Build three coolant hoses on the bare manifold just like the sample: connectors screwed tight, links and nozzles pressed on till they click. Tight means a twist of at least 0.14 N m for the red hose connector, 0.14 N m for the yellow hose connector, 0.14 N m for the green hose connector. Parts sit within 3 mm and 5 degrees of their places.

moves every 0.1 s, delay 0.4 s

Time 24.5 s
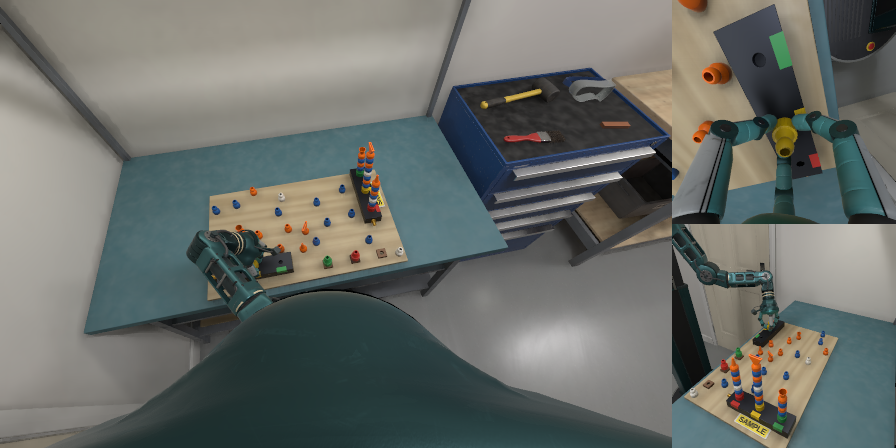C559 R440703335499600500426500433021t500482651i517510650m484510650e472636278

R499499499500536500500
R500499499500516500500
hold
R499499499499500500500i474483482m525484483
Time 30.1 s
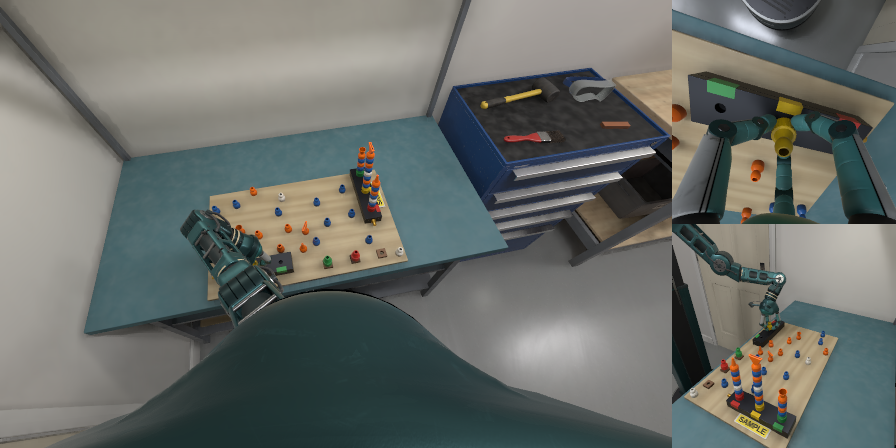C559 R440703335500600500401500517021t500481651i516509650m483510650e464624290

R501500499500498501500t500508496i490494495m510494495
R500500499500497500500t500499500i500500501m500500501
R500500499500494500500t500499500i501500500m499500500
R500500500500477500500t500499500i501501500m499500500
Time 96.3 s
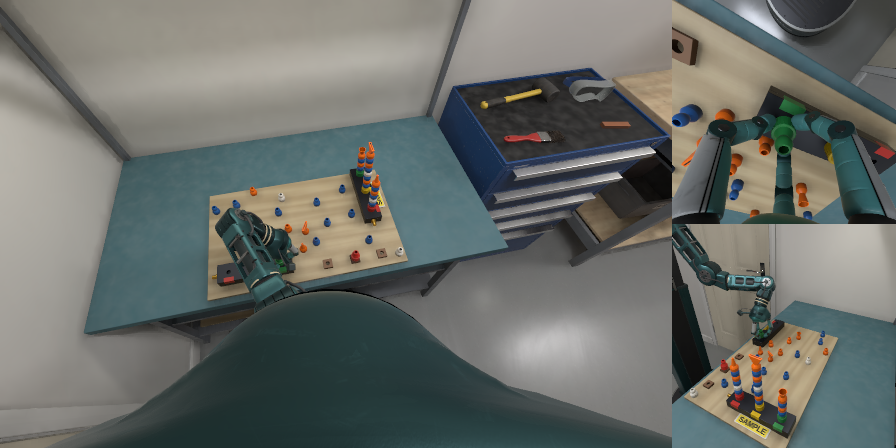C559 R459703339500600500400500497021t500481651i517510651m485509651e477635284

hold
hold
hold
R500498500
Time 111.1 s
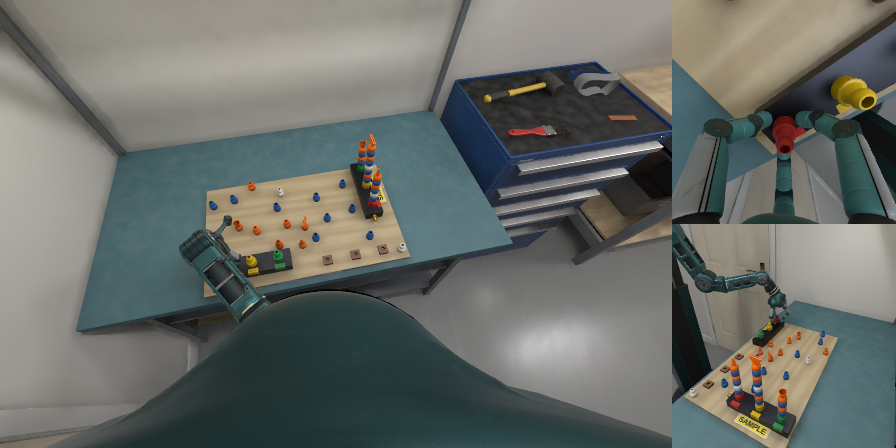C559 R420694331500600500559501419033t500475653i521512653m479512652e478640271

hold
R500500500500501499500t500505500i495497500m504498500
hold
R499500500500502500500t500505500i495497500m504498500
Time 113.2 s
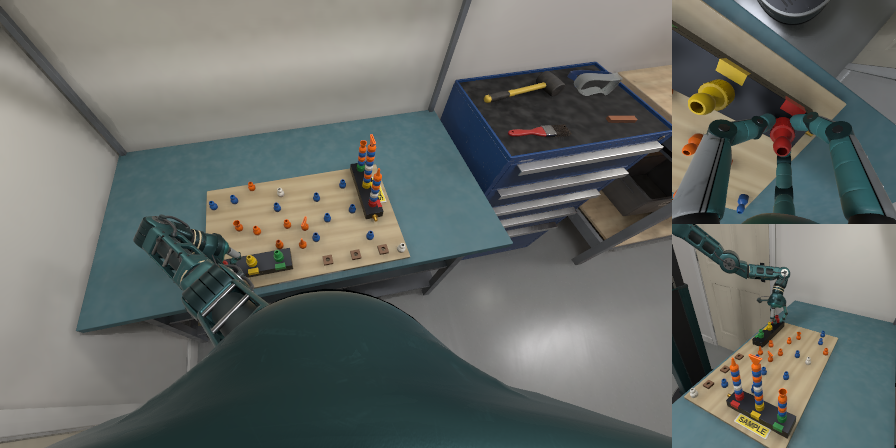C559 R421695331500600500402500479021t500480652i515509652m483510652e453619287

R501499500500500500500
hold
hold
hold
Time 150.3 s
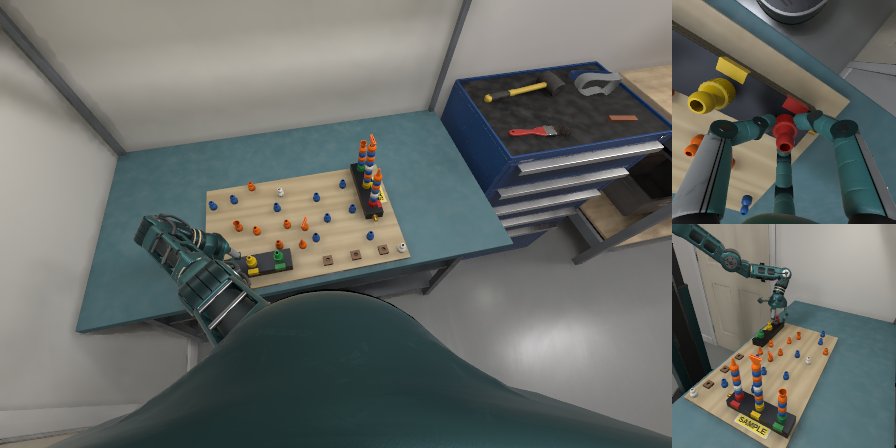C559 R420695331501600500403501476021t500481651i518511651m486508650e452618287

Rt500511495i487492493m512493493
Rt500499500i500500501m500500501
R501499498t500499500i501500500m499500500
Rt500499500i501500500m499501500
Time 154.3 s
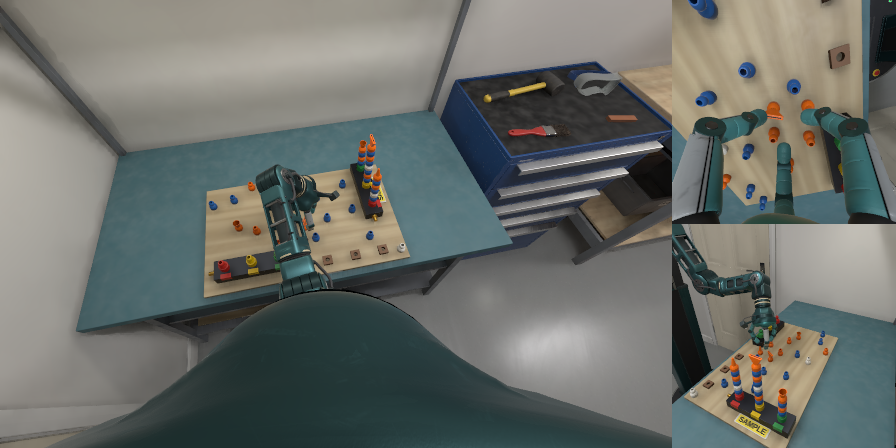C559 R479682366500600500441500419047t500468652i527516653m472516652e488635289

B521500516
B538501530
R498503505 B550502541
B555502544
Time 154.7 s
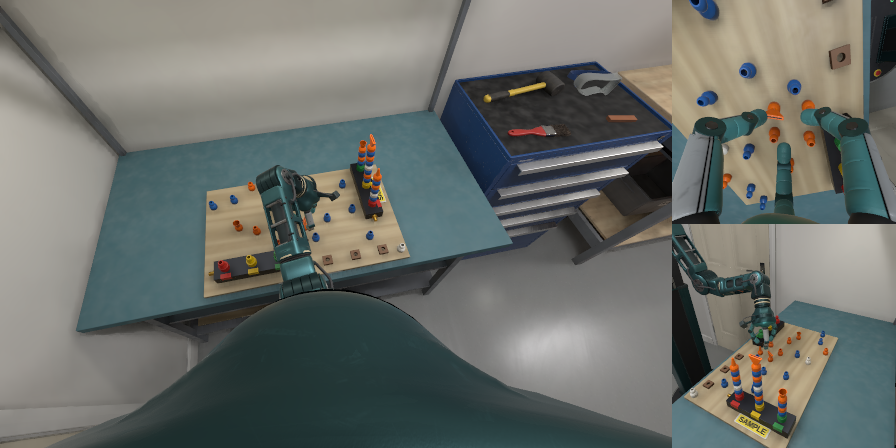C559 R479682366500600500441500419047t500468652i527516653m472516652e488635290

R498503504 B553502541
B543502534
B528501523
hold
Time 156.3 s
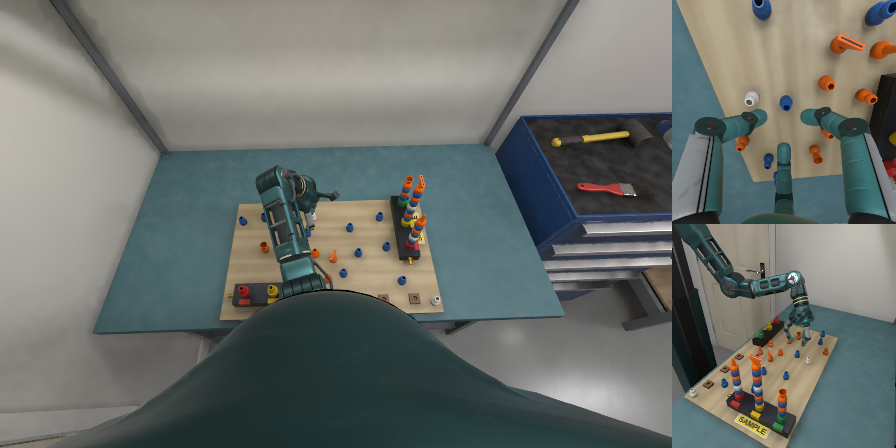C559 R479682366500600500441500419047t500468652i527516653m472516652e488635289

R499524498
R500518498
R500511499
R500505500
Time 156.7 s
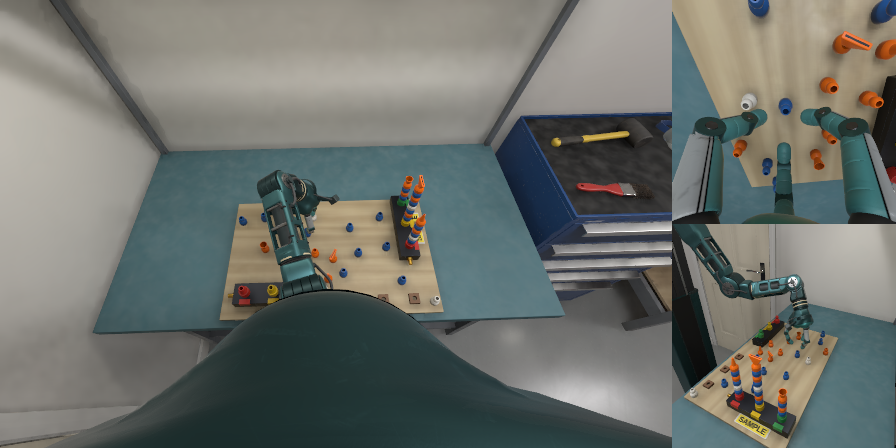C559 R479689365500600500441500419047t500468652i527516653m472516652e489635288

hold
hold
hold
hold
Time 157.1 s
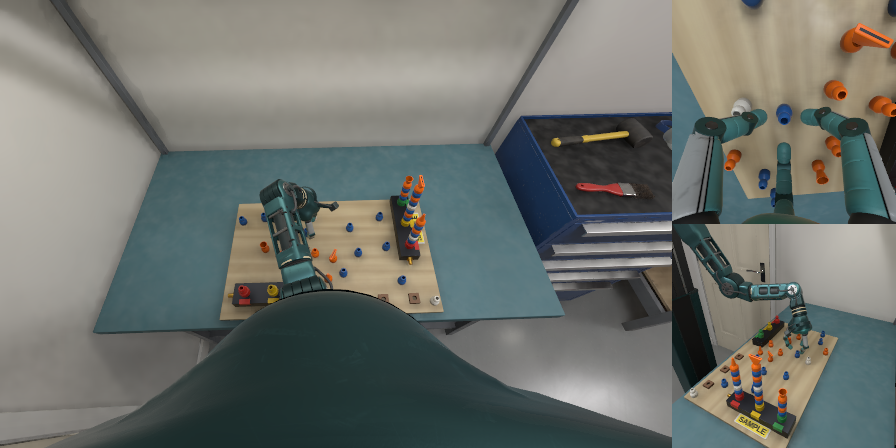C559 R479694365500600500441500419047t500468652i527516653m472516652e488636288

hold
R501499501
hold
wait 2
R500516500t500502500i497499500m502499500
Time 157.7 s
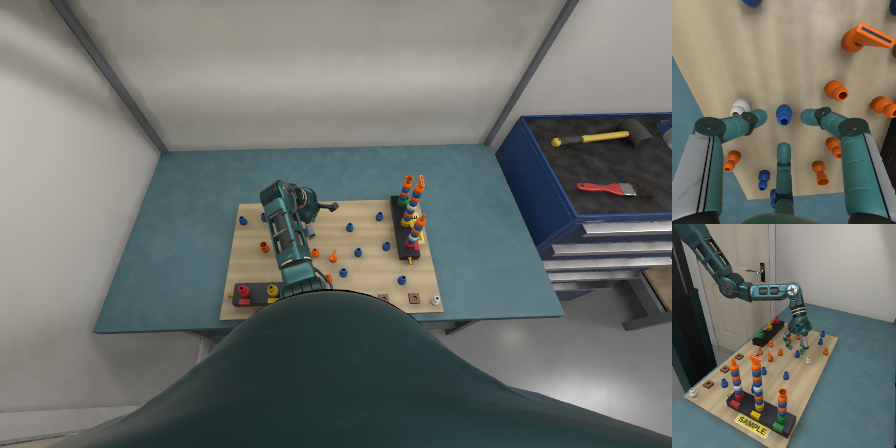C559 R479694365500600500441500419047t500468652i527516653m472516652e489636288

R500530500t500507500i493496500m507496500
R500528499t500511500i489494500m510494500
R500516500t500511500i489494500m510494500
R500507500t500502499i496498498m504498498
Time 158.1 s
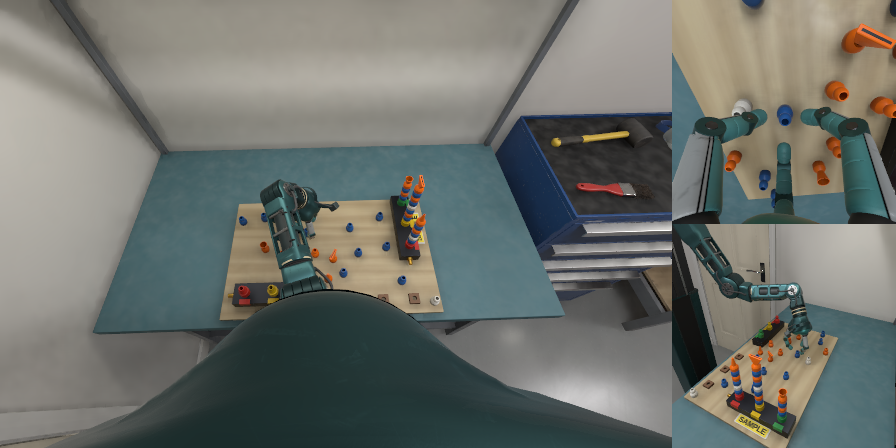C559 R479696365500600500441500419046t500469652i527515653m472516652e489636288

R500503500t500512495i484491491m516491492
Rt500523488i472484480m528484481
Rt500530482i465480471m536479472
hold
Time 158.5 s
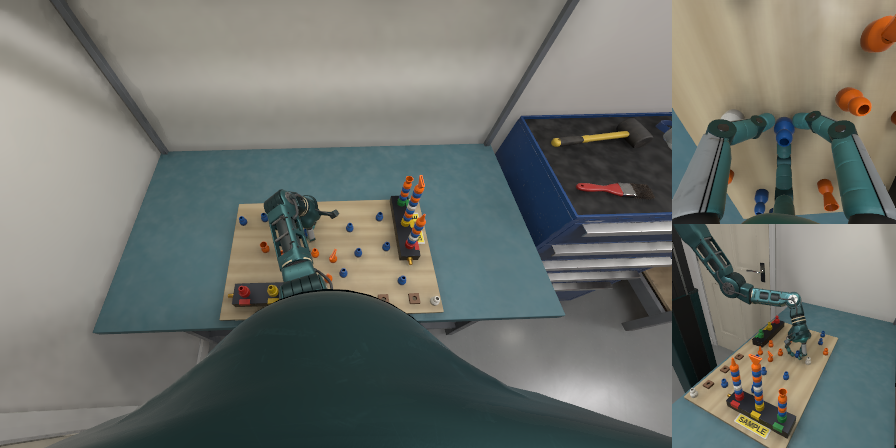C559 R479704365500600500441500419024t500480652i517510652m482510652e488635289

R500500499t500528483m534480473
R500494499i466480473
R499487498500499500500
R497483493500497500500
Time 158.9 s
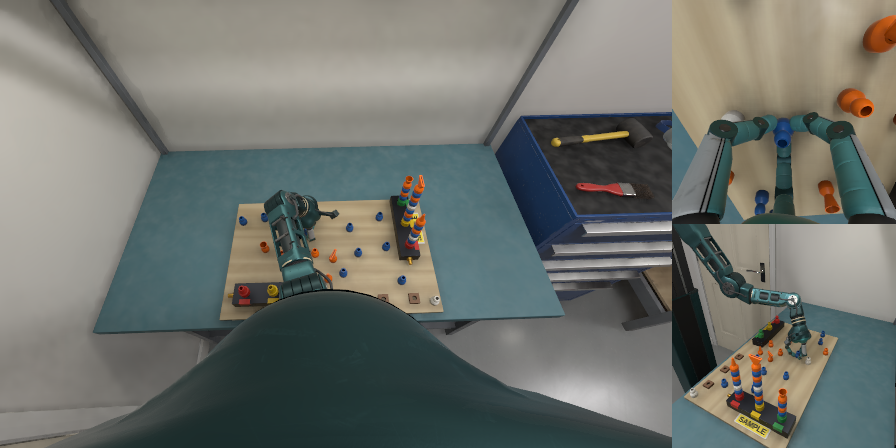C559 R479704365500600500441500419018t500482651i514508650m485509650e488635289

R494484485500495500500
R488482472500491500500
R483480460500487500500
R480479453499484500500
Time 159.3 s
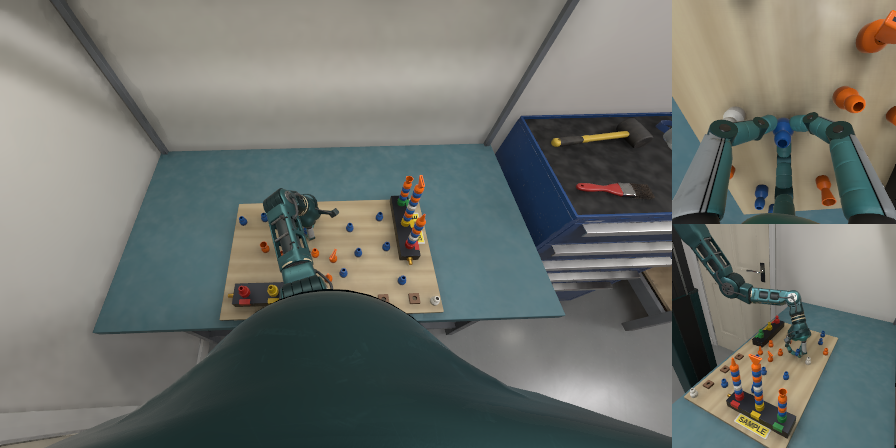C559 R478700364500600500443500418018t500482651i514508650m485509650e489636287

R480479452499483500500
R480480452499482500500
R481481452499482500500
R481480452499481500500
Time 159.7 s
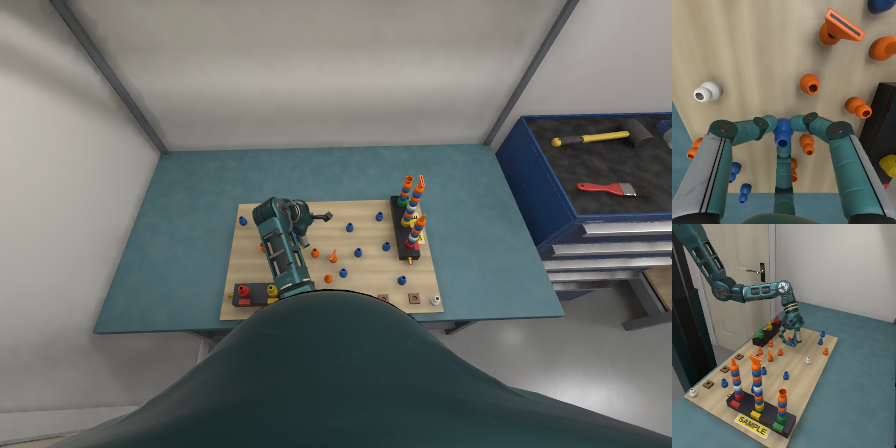C559 R472692349501600501457501410018t500482651i514508651m485509650e491643273

R482478453499481500500
R483479457499482501500
R486481463499484501500
R490488475499489500500
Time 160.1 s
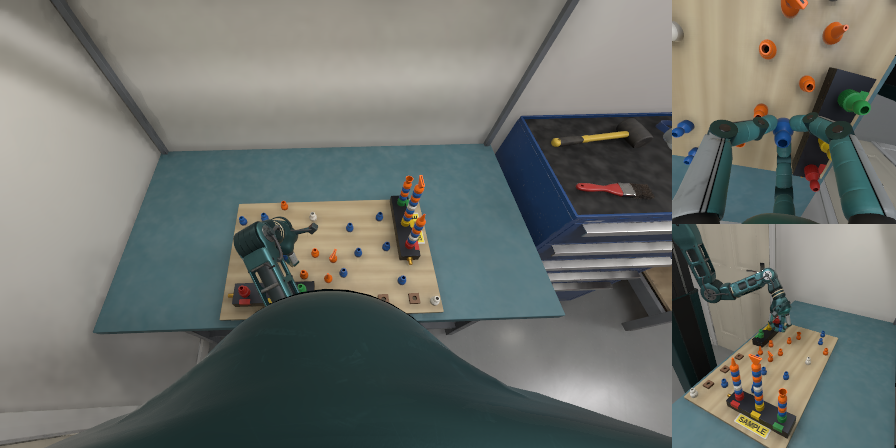C559 R465684330501600501481501402018t500482651i514508651m485509650e494646259

R494496486499493500500
R497503495
R499505499
R500504500
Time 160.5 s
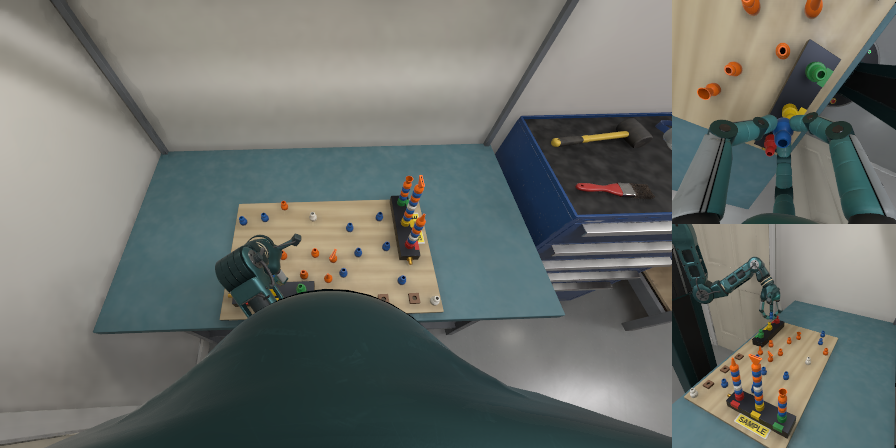C559 R459676315500600501503501400018t500482651i514508651m485509650e498647252

hold
hold
hold
R500511500
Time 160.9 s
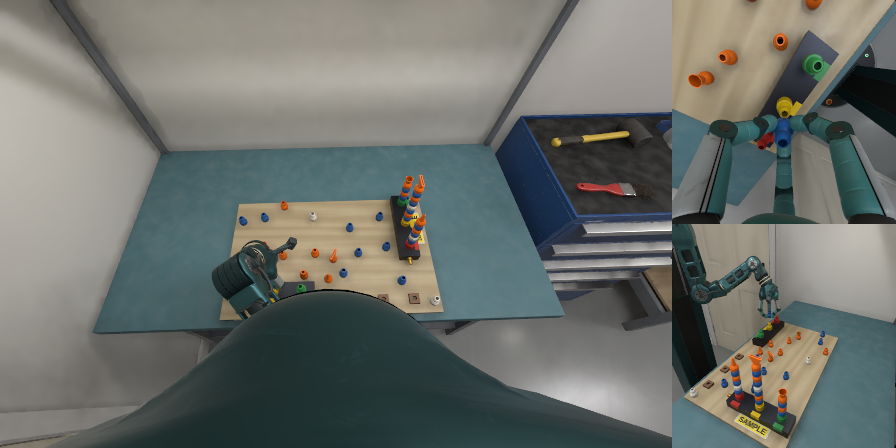C559 R458677313500600500506500400018t500482651i514508651m485509650e499647250

R500521500
R501522499
R501516499
R500512500
R500511500
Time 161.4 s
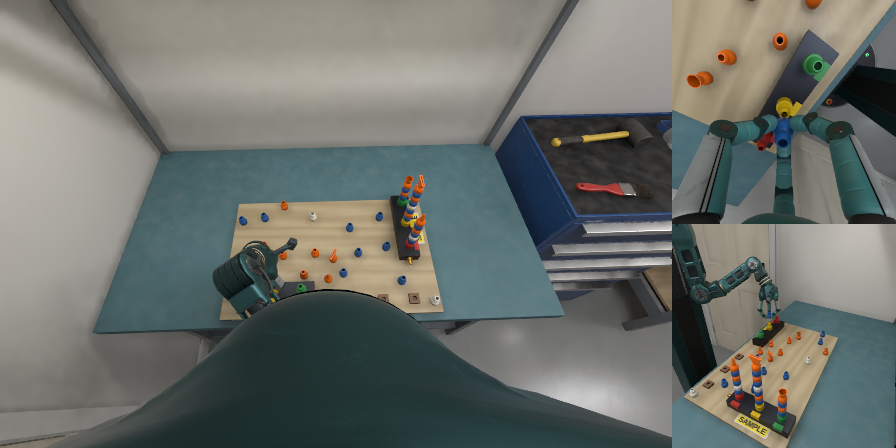C559 R458680313500600500506500400018t500482651i514508651m485509650e500647249

R500514499
R501516499499500499500
R501514498
hold
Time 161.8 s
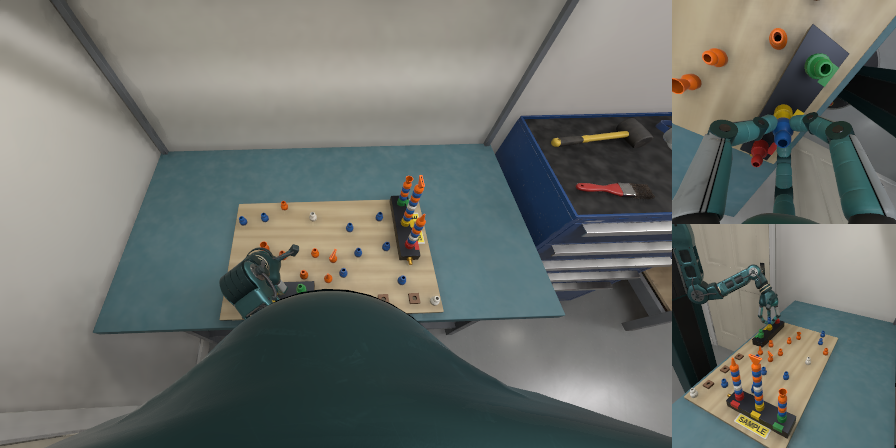C559 R458687313500600500506500400018t500482651i514508651m485509650e501647248

R500513499
hold
R501511499t500521489i473484481m527484482
R500506499t500507497i490494495m510494495
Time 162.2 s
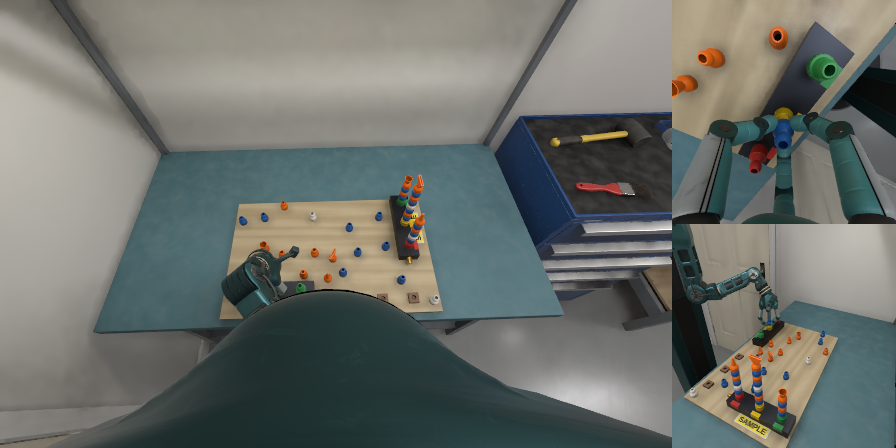C559 R458689314500600501506501400018t500483650i514508650m485509650e500648249

R500501500499500500500t500499500i500500501m500500501
R500500500t500499500i501500500m499500500
R500498500t500499500i501500500m499501500
R500491500t500498499i501501499m499501499
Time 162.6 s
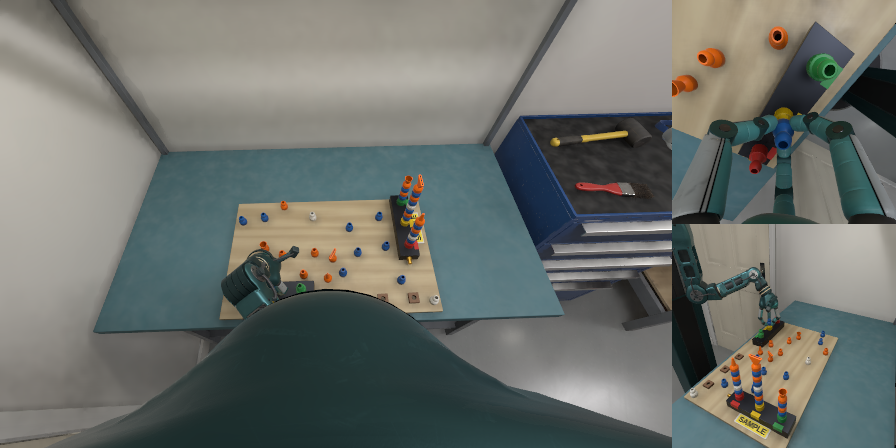C559 R458688314500600500506500400019t500482651i514508651m484509650e500648249

R500482500t500494500i506503500m495503500
R500476501500501500500t500489501i511506501m491505501
R502476504500503500500t500491502
R508479513500509500500
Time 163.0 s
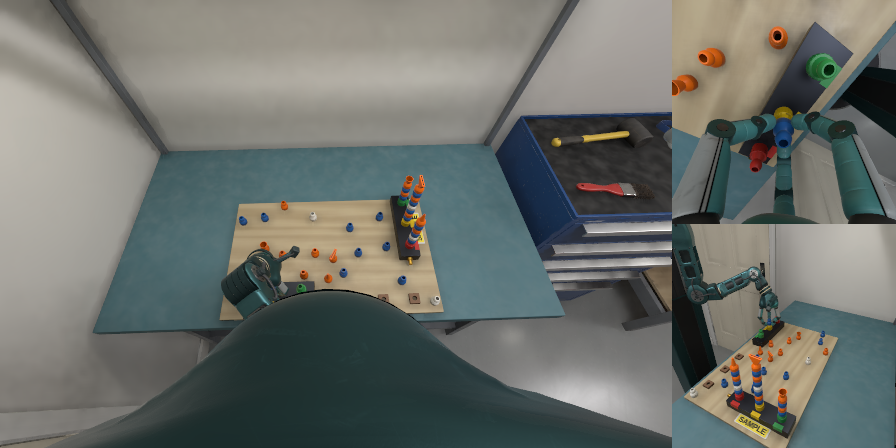C559 R458687313500600500506500400024t500479651i517510651m482510651e501647248

R515484523500516500500t500498501m497502501
R523488535500525500500
R528491542500531499500
R531494544500533499500
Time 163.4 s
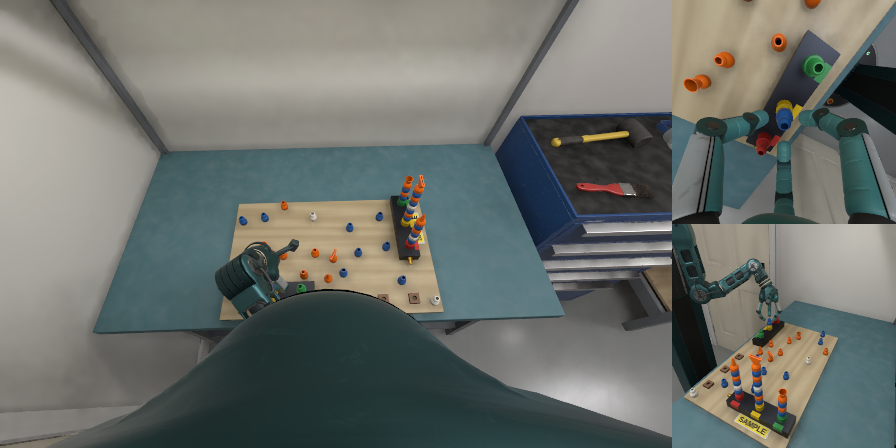C559 R460678315500600500500500400044t500469652i527515652m474515652e498647251

R532497542500533499500
R535499538500534500500
R538500534501535499500
R541501529501535499500
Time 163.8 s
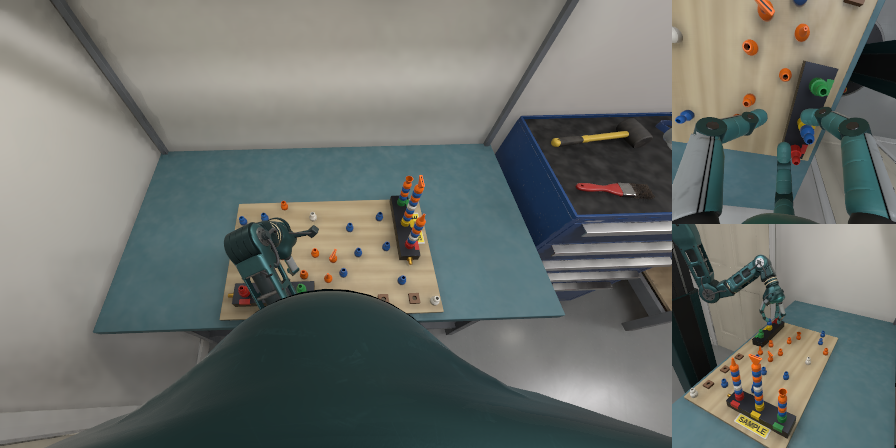C559 R470674331500600500461500408047t500469652i527516652m473516652e493645263

R542502524500535499500
R543503520500535500500
R543505517500535499500
R544507513501535499500
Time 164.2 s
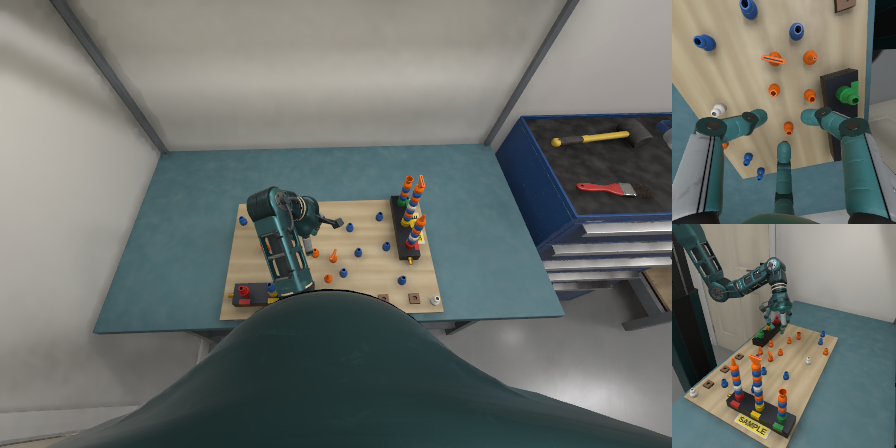C559 R486673345500600500422500437047t500469652i527516652m473516652e492641277

R543508511501535499500
R543510513503534500500
R542512516506533501500
R542516513507532501500
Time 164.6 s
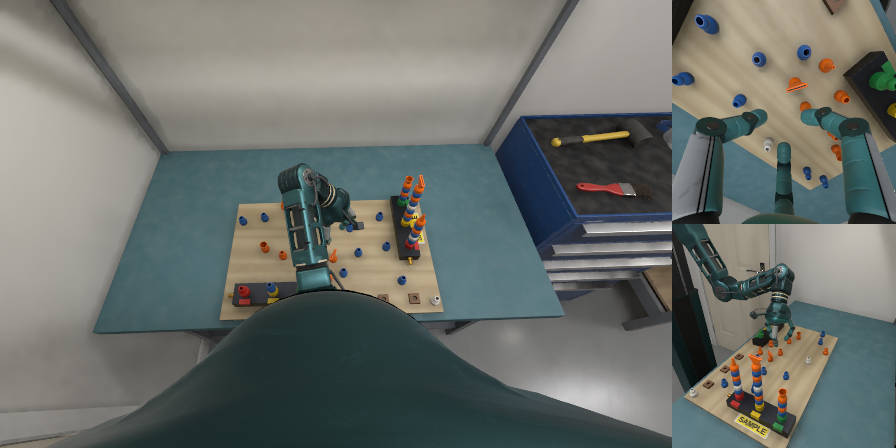C559 R504676352500600500401500483047t500469652i527516652m473516652e496637287

R542517508506532500500
R542519502503532500500
R540520496501531501500
R536518491499528502500
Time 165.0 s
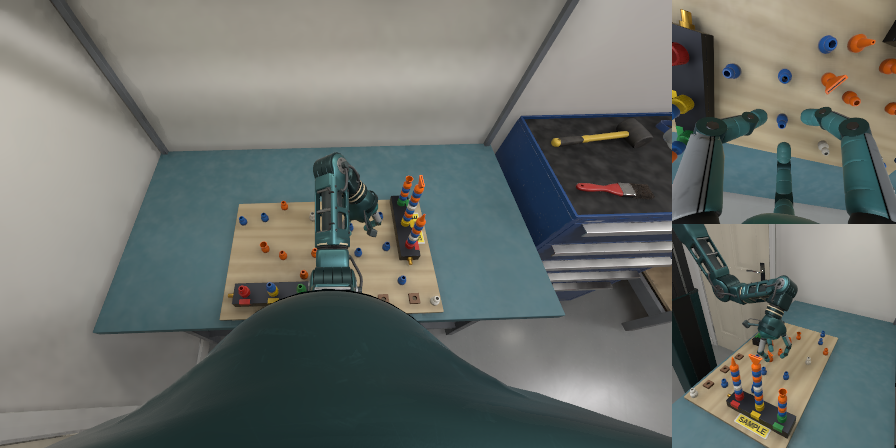C559 R521681358500600506405498531047t500469652i527516652m473516652e503633295

R529516489497523502500
R519512490496516501500
R509508491496510501500
R502506492496504501500
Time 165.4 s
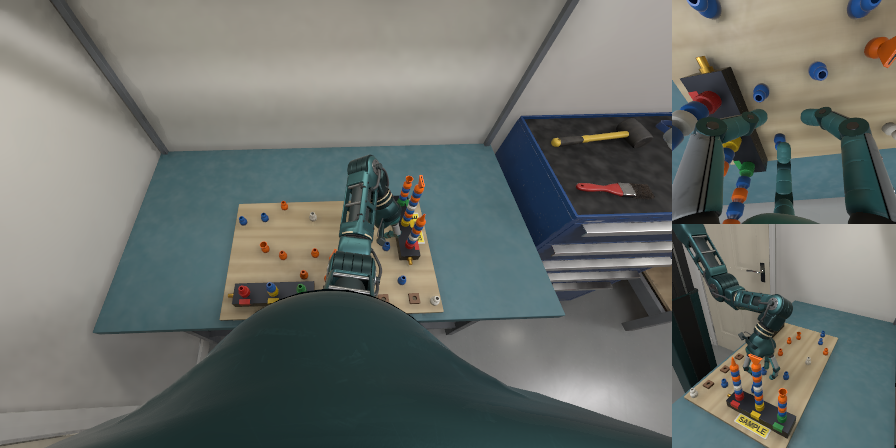C559 R538689357501600508427496568047t500469652i527516652m473516652e512628300

R499506493496501501500
R499504496
hold
hold
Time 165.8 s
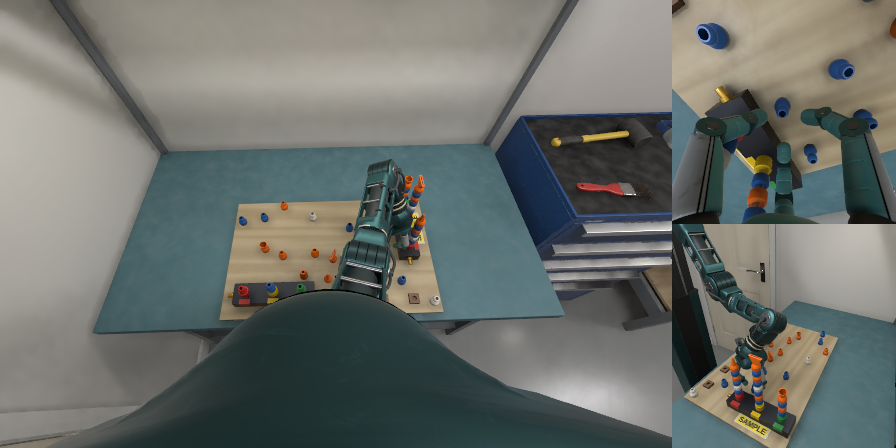C559 R543693353500600502440499580047t500469652i527516652m473516652e516625303

hold
R500516500t500503500i498499500m502499500
R499530500t500508500i493496500m507496500
R499528499t500512500i490494500m510494500
R500515500t500512500i490494500m510494500
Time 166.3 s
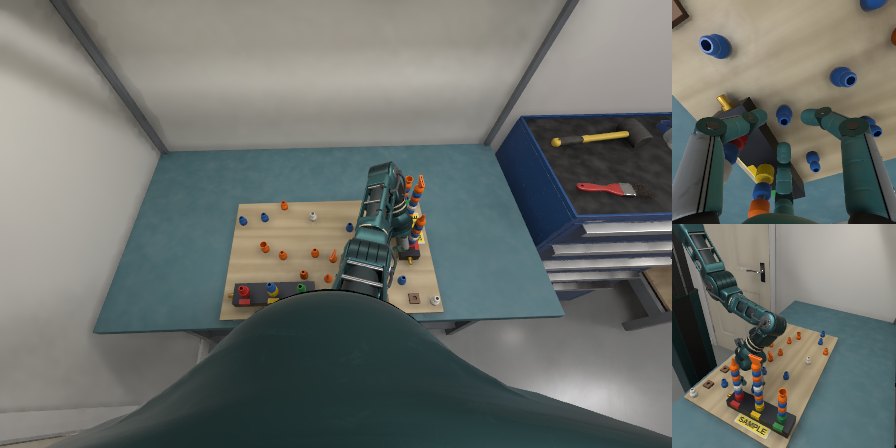C559 R543694352500600500439500580047t500469652i527516652m473516652e516625303

R500507500t500503499i496498499m504498499
R500503500t500513494i484491492m517490492
Rt500523487i472484481m528484481
Rt500529482i465480472m535480472
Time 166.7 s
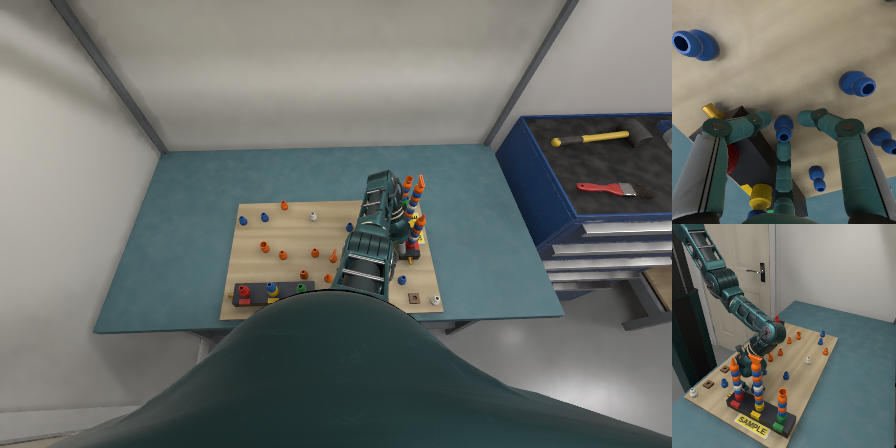C559 R543703352500600500439500580030t500478653i520512652m480512653e517621306

Rt500529482m535480472
R500500500i466480472
R500495500
R500490500500498500500
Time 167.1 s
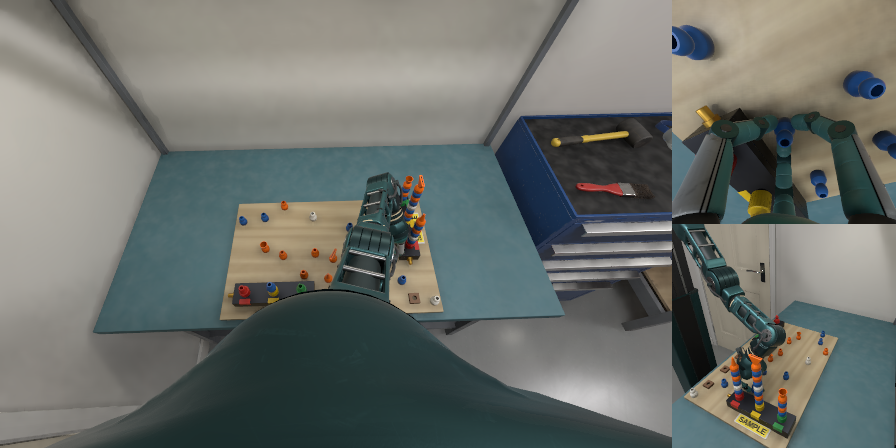C559 R543704352500600500439500580019t500483651i516509651m484509651e517621308

R499485499500494500500
R497483497500489500500
R492481491500482500500
R487480484500476500500
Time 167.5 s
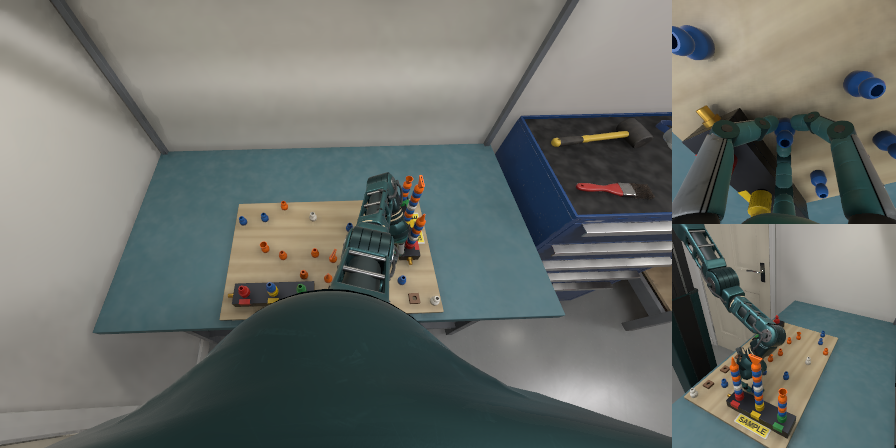C559 R543703352500600500439500579018t500484651i515509651m485509651e517622306

R482480479500472500500
R479480478500471499500
R476482478499469499500
R473485480499468500500
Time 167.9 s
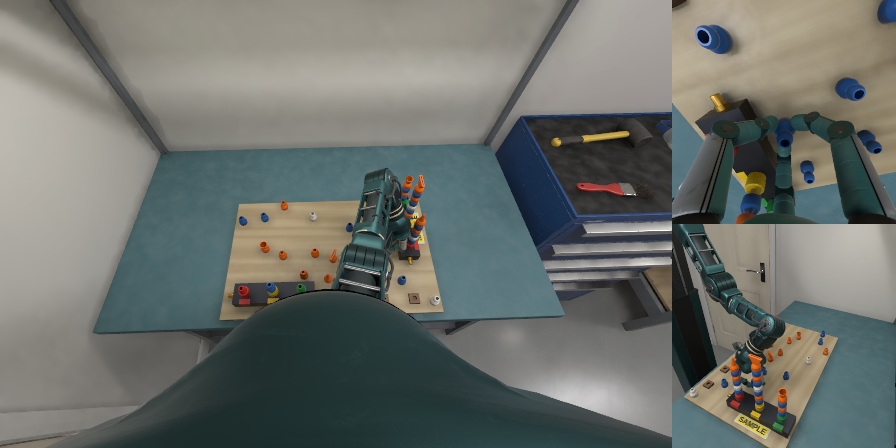C559 R541696350500600500425500566018t500484651i515509651m485509651e512632295

R471489482499468500500
R469491483500467500500
R466493484500466500500
R464494484500466501500
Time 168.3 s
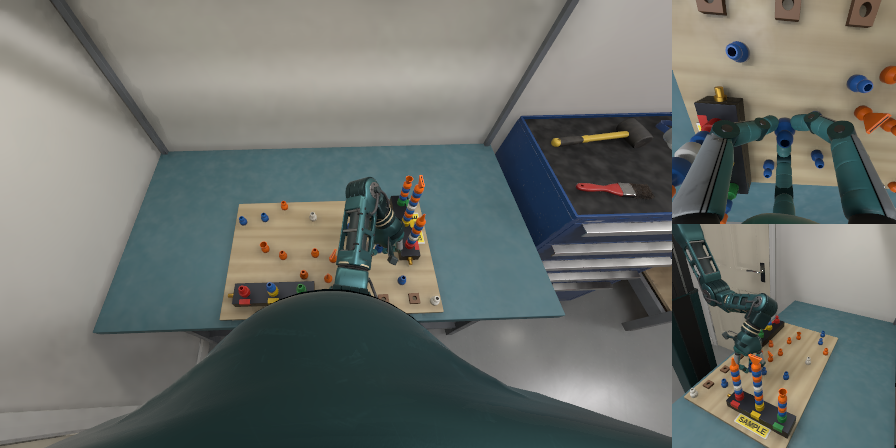C559 R532688341501600500404501530018t500484651i515509651m485509651e506641280

R462495484500465501500
R461494484500465500500
R459493483500464500500
R457491481499464501500
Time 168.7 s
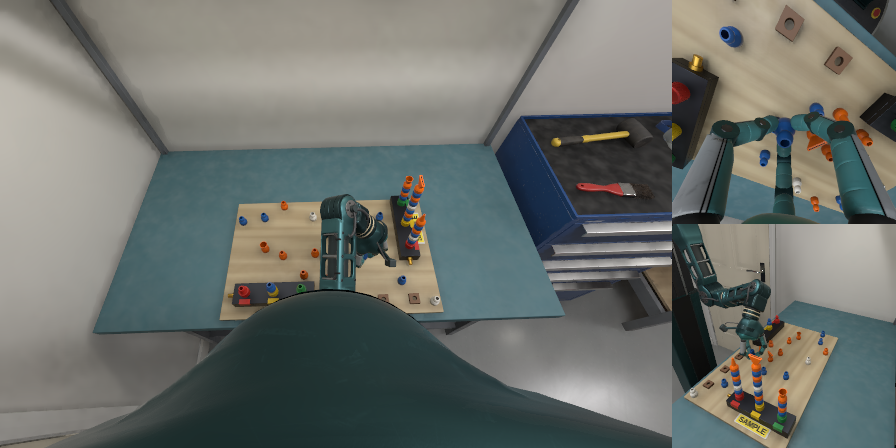C559 R519684334501600500402501482018t500484651i515509651m485509651e501645266

R456490478499464501500
R456489477500464501500
R459490477500466501500
R463492479500469501500
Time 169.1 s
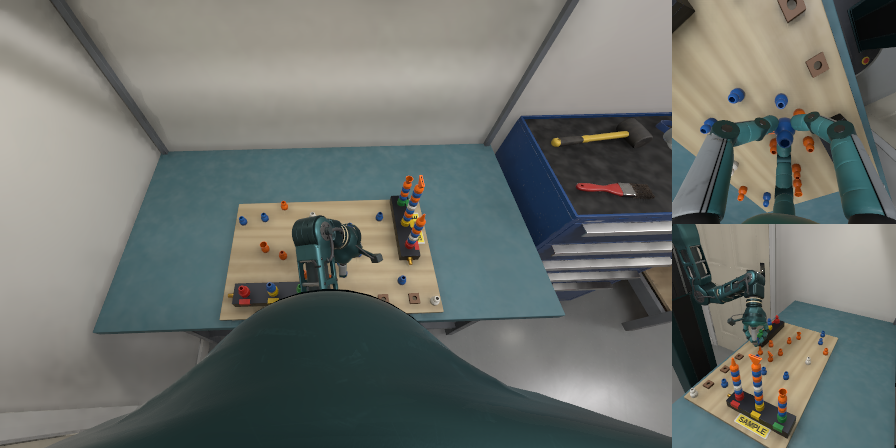C559 R502681327501600500423501436018t500484651i515509651m485509651e500647254

R473495483499477501500
R483499489499485501500
R491503495499493501500
R497506499
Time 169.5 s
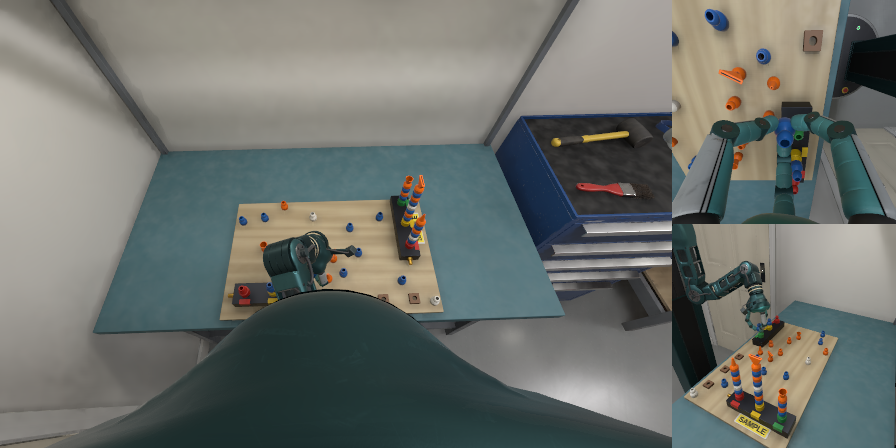C559 R485677318501600501463501407018t500484651i515509651m485509651e502647246

R500505500
hold
hold
hold
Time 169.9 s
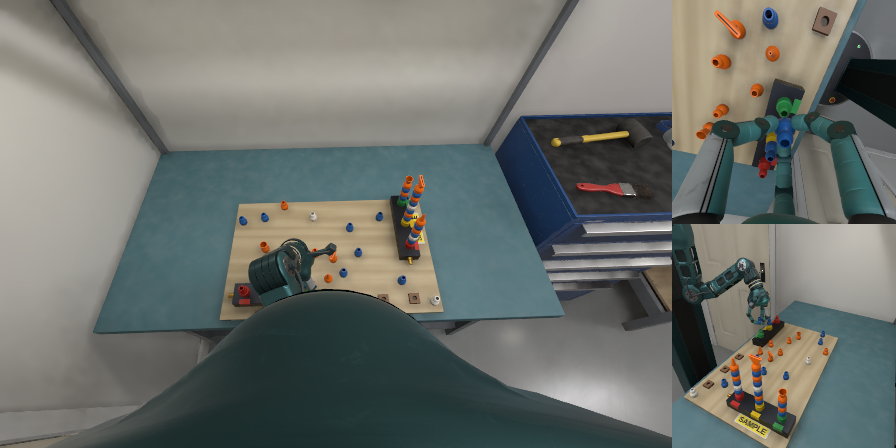C559 R478677314501600500482500402018t500484651i515509651m485509651e503647244

R500511500
R501521500
R501522500
R500516500
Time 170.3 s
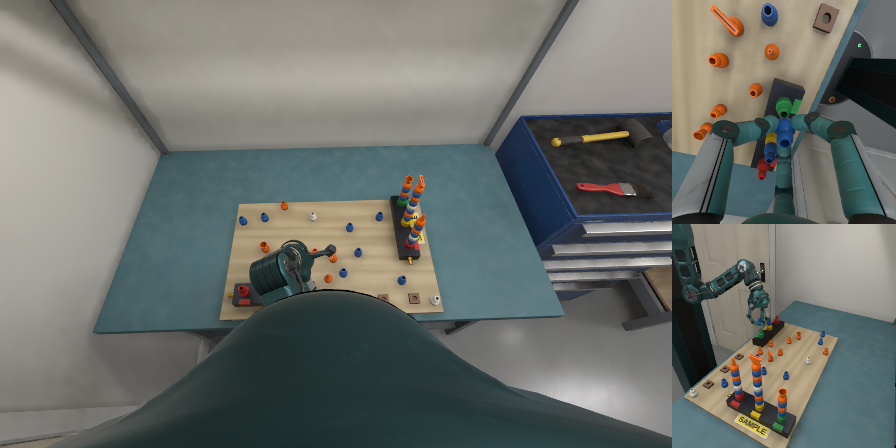C559 R478678314500600500481500402018t500484651i515509651m485509651e503647244

R500512500
R500511500
R500513500
R501516499499500500500
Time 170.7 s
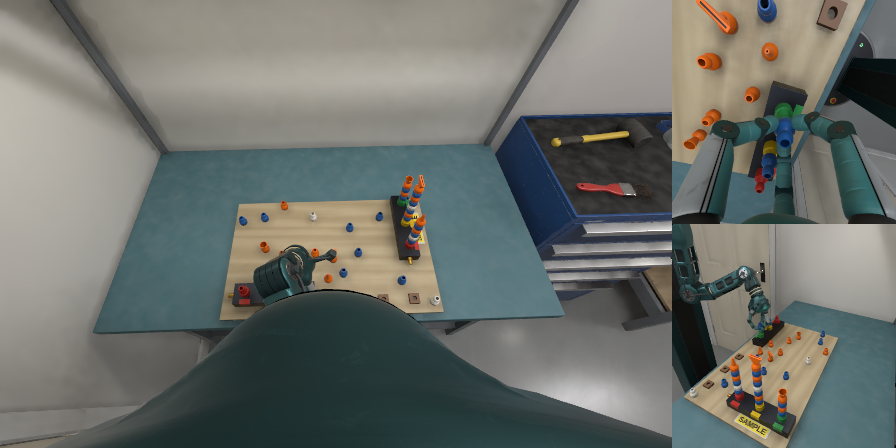C559 R478685314500600500481500402018t500484651i515509651m485509651e505647241

R501515498
hold
hold
hold
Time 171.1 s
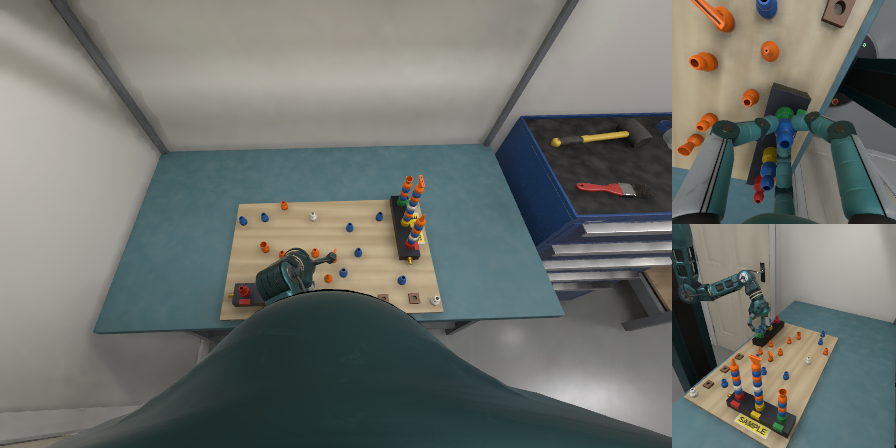C559 R478689315500600501481501402018t500484651i515509650m485509650e505647241

R501506499t500515493i481489489m520489489
R500501499499500499500t500499500i499500500m501500500
R500500500i501500500m499500500
R500498500t500499500
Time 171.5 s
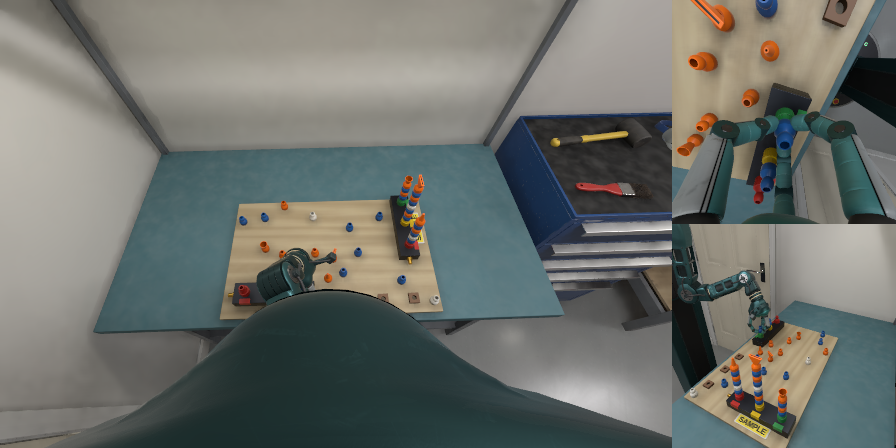C559 R478689315500600501481501402018t500484650i515509650m485509650e505647241

R501490499500500500500t500499500i501500500m499501500
R500482500t500498500i501501500m499501500
R500478501t500490500i508505500m492505500
R500481504500498500500t500488501i509505501m491505501
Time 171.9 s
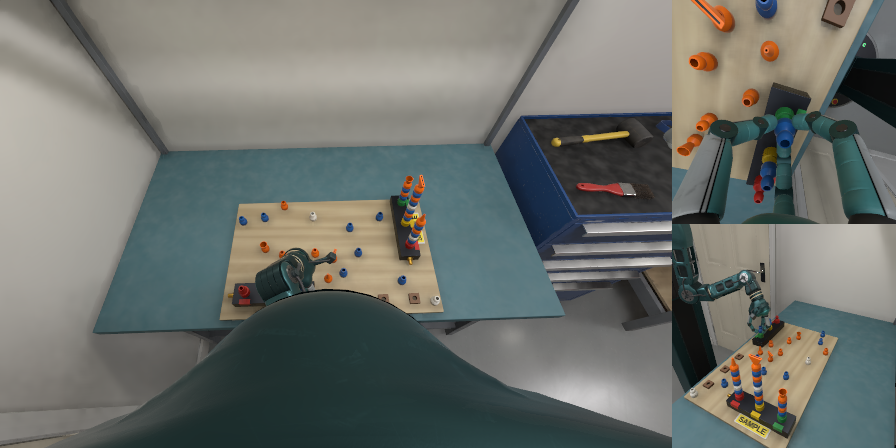C559 R478688314501600500481500402023t500482651i517510651m483510651e505647241

R501485510500496500500
R501490517500493500500i504502501m496502501
R500501524500490500500i502501501
R499512527500488500500
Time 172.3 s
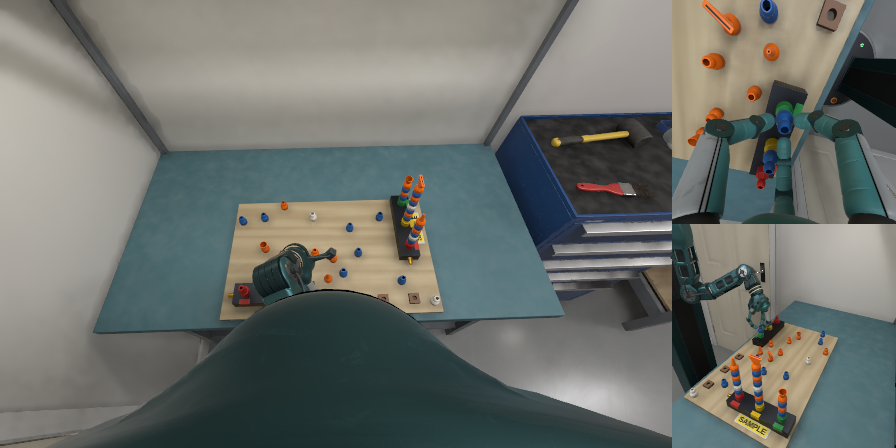C559 R478680315500600500482500402037t500473652i523513651m477513651e504647243

R499523524500489500500t500499500
R500530519500491500500
R500529510500494500500
R500524504
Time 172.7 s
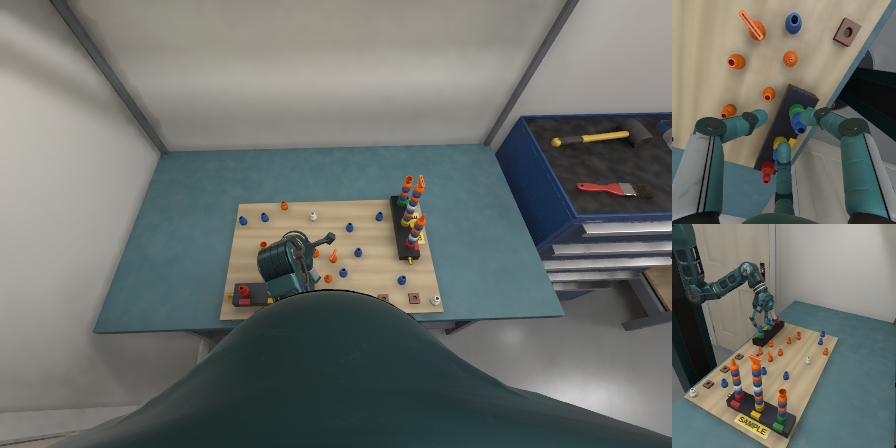C559 R478680323500600500495500400046t500469652i527516652m473515652e501647249

R500516500
R500511499
hold
R500502500
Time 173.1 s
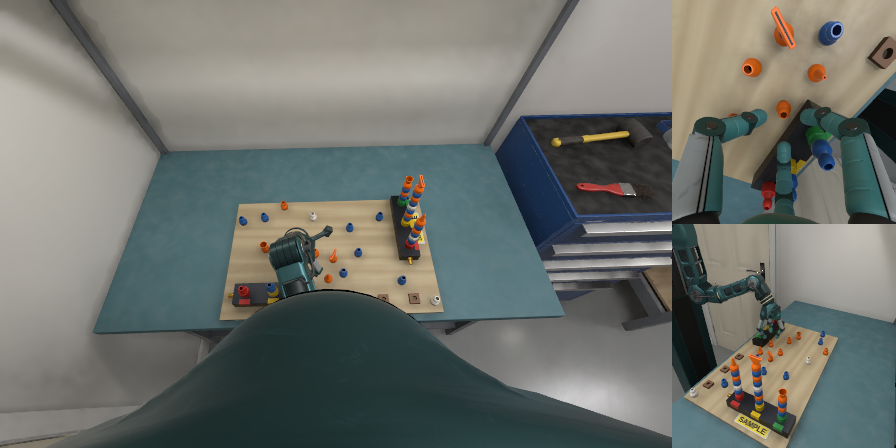C559 R478691328500600499504499400046t500468652i527516652m473515652e501647250

hold
hold
R500516500t500502500i498499500m502499500
R500530500t500507500i493496500m507496500
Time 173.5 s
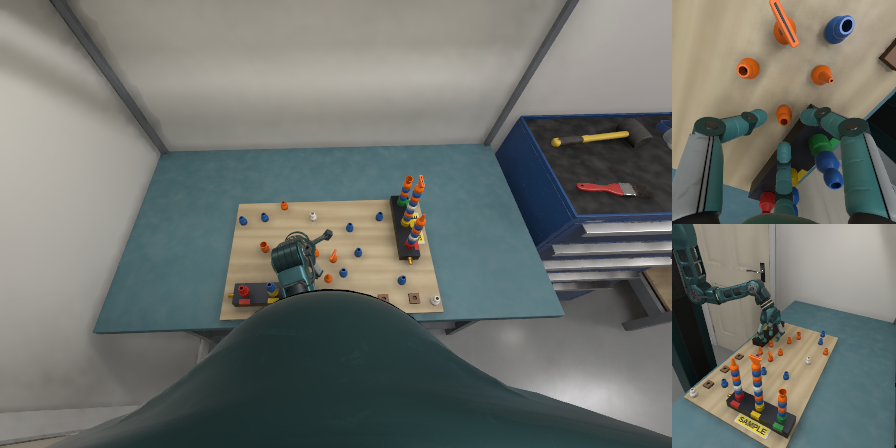C559 R478694328500600500504500400046t500468652i527516652m473515652e501647250

R501528499t500511500i490494500m510494500
R500515500t500511500i489494500m510494500
R500508499t500503500i498499499m501500500
R500504499t500508497i488493495m511494495
Rt500519490i475486484m524486484
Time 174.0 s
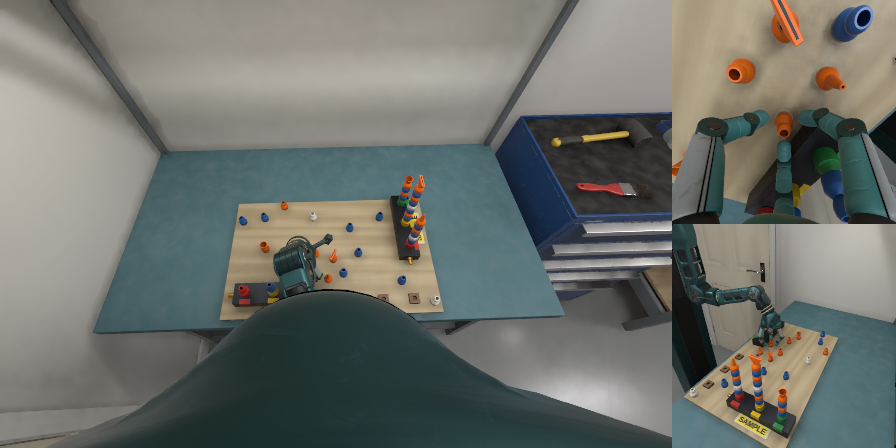C559 R478702329500600500504500400033t500475652i522513653m480512652e501647249

Rt500529483i465480472m535480472
Rt500529482i465480471m535480471
R500500499t500528483m534480472
R500493499i466480472
